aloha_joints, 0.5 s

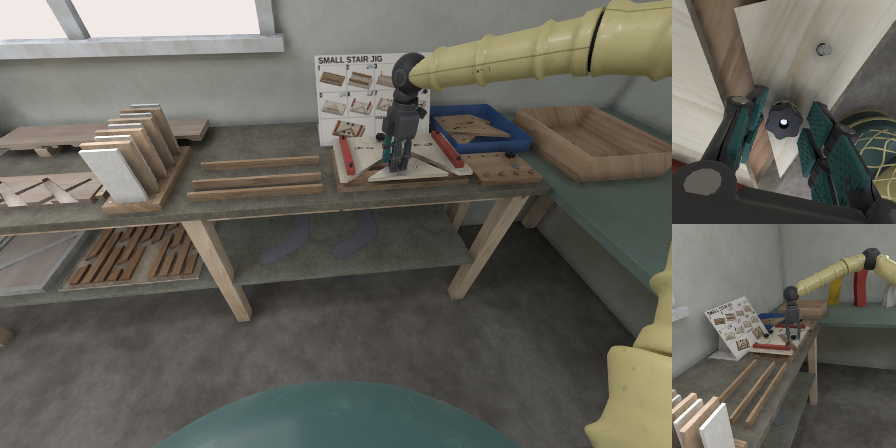R joints 127 33 47 91 122 71 115, 813 -204 70, 0 1 -100, -96 -27 0, 42. Torso joints 405. Base. Head -2 45. Camera 132 -4 494, 71 -3 -71, -4 -100 0
[2.211, 0.580, 0.815, 1.594, 2.123, 1.237, 2.011, 0.38, 0.405, 0.000, 0.000, 0.000, -0.041, 0.784]

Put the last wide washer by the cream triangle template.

[2.229, 0.580, 0.821, 1.593, 2.123, 1.255, 1.987, 0.39, 0.405, 0.000, 0.000, 0.000, -0.041, 0.783]
